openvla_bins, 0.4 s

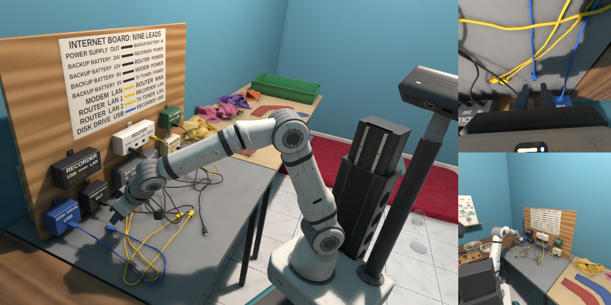R -334 194 918, -59 60 54, -36 40 -84, 25. Base. Camera 1457, 10 -88 -47

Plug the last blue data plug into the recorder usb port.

123 135 133 128 131 130 58 128 128 128
